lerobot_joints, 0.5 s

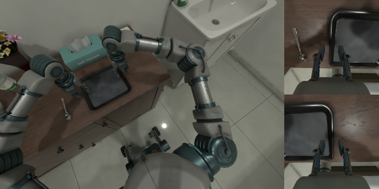R joints 121 26 -83 84 99 -102 58, 594 -101 846, -1 1 -100, 3 -100 -1, 41. L joints 122 30 -85 87 99 -101 60, 592 125 845, 1 -1 -100, 2 -100 1, 41. Torso joints 113. Base. Camera 257 -28 1370, 31 -18 -93, -51 -86 0
{"right_j1.pos": 120.6, "right_j2.pos": 25.9, "right_j3.pos": -83.1, "right_j4.pos": 84.1, "right_j5.pos": 98.8, "right_j6.pos": -101.6, "right_j7.pos": 58.3, "right_grip.pos": 42, "left_j1.pos": 121.7, "left_j2.pos": 29.6, "left_j3.pos": -84.8, "left_j4.pos": 87.1, "left_j5.pos": 99.3, "left_j6.pos": -100.7, "left_j7.pos": 60.2, "left_grip.pos": 42, "t1.pos": 113.0, "forward.pos": 0.0, "left.pos": 0.0, "turn_left.pos": 0.0}

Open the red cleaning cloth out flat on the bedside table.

{"right_j1.pos": 126.3, "right_j2.pos": 32.0, "right_j3.pos": -81.7, "right_j4.pos": 100.5, "right_j5.pos": 107.5, "right_j6.pos": -103.0, "right_j7.pos": 70.2, "right_grip.pos": 38, "left_j1.pos": 128.3, "left_j2.pos": 34.5, "left_j3.pos": -84.2, "left_j4.pos": 102.5, "left_j5.pos": 108.3, "left_j6.pos": -101.6, "left_j7.pos": 72.0, "left_grip.pos": 37, "t1.pos": 113.7, "forward.pos": 0.1, "left.pos": 0.1, "turn_left.pos": 0.0}
